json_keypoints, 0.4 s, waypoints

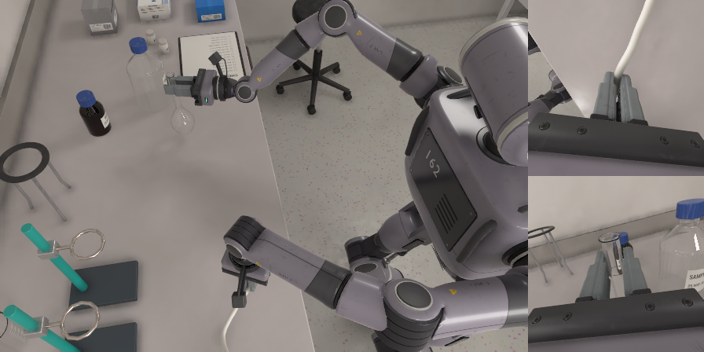R 695 -468 202, 97 -25 -1, -25 -97 0, 21. L 561 75 90, 0 0 -100, 88 -48 0, 8. Camera 582 423 951, -9 -59 -80, -99 16 -1
{"right": {"points": [579.3, -437.5, 202.8, 700.6, -448.0, 201.5, 690.2, -487.7, 201.6]}, "left": {"points": [561.2, 75.0, 209.8, 573.6, 68.5, 89.7, 548.6, 82.0, 89.8]}}

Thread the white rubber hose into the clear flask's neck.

{"right": {"points": [579.1, -437.5, 203.5, 697.8, -458.0, 202.3, 692.6, -477.7, 202.4]}, "left": {"points": [561.1, 74.7, 212.2, 569.8, 70.1, 92.1, 551.9, 79.8, 92.2]}}
